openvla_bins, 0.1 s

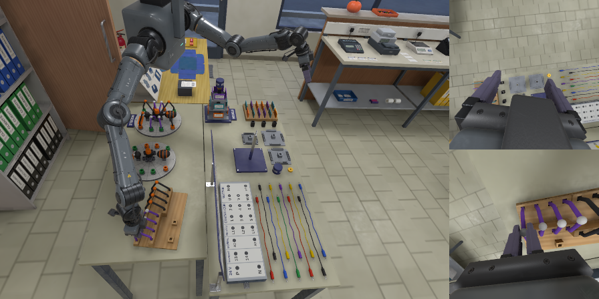R -367 357 1027, -8 68 73, 6 -72 69, 14. L 437 -395 1259, 42 66 62, -21 74 -64, 94. Base. Camera 1133, 8 -68 -73

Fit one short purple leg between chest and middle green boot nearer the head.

128 121 122 128 126 125 0 128 128 128 128 128 128 255 128 128 128
